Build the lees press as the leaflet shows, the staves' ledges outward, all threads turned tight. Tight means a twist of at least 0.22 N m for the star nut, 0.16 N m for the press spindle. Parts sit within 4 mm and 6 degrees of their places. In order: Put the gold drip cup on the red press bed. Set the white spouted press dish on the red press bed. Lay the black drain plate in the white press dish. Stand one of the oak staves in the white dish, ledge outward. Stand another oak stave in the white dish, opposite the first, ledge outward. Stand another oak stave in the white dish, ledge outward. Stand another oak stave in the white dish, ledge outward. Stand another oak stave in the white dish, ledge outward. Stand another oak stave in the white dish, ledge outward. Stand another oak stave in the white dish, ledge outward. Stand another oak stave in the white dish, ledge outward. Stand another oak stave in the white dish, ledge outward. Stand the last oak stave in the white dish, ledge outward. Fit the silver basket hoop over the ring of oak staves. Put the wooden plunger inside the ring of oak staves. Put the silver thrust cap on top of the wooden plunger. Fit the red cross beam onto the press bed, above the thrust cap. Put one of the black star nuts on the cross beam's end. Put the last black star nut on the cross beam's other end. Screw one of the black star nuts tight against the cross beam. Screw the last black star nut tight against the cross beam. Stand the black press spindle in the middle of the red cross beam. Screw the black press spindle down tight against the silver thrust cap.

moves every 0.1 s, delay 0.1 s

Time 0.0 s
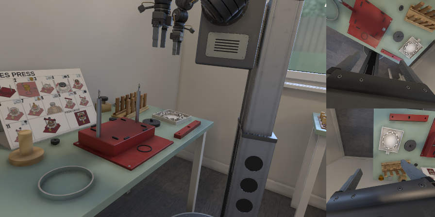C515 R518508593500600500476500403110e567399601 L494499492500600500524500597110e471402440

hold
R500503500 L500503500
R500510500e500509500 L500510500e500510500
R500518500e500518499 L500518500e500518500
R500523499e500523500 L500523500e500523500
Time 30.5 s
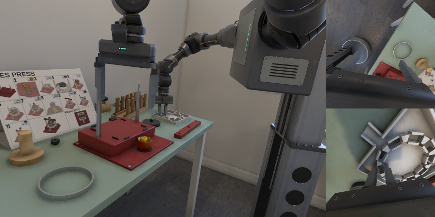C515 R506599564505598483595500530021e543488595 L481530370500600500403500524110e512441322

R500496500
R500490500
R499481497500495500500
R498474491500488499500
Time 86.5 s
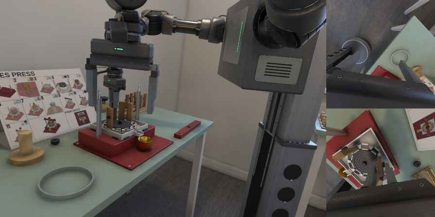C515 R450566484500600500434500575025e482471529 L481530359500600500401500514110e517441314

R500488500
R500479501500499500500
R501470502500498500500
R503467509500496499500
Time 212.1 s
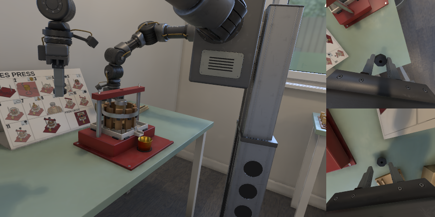C515 R439589532500600500417500556044e477482563 L433535396499600501536501407032e456447342

L506489489
L502496496
hold
hold
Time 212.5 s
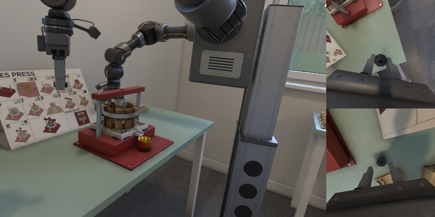C515 R439589533500600500417500556044e477482563 L436529390500600500536500407032e462443337

hold
hold
R499505500
R498511501
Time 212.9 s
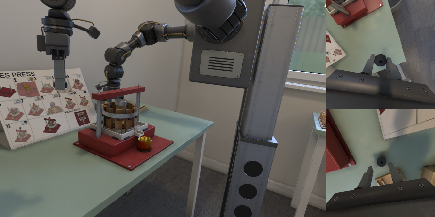C515 R439589533500600500417500556044e477482563 L436529390500600500536500407032e462443337

R498519501500501500500
R498523501
R499520501
R500514500
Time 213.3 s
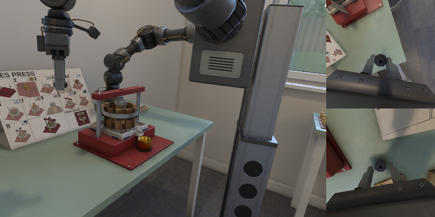C515 R438597533500600500418500557044e477487561 L436529390500600500536500407032e462443337

R500508500
hold
hold
hold
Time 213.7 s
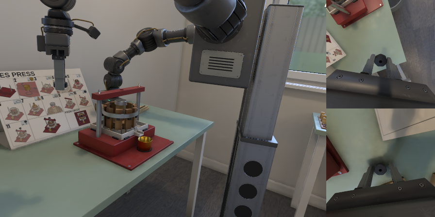C515 R438600533500600500418500557044e477491559 L436529390500600500536500407032e462443337

hold
R500499500499500500460
R500499500499500500460
R500500500500500500460
